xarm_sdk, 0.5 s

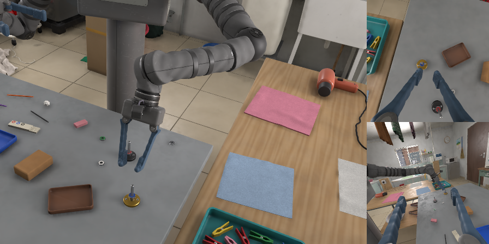R 343 -238 1086, 42 91 -7, 91 -42 -3, 124. L 655 136 877, 40 -12 -91, -28 -96 0, 30. Camera 1353 231 1539, -81 3 -59, -6 99 12
right.set_servo_cartesian([342.5, -238.1, 1086.3, -155.8, -85.6, 40.9])
right.set_gripper_position(850)
left.set_servo_cartesian([654.8, 135.6, 877.0, 179.9, -24.7, -16.3])
left.set_gripper_position(206)

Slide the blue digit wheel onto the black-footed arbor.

right.set_servo_cartesian([342.5, -238.2, 1086.3, -155.7, -85.6, 40.7])
left.set_servo_cartesian([701.2, 146.2, 852.1, 180.0, -25.2, -16.4])
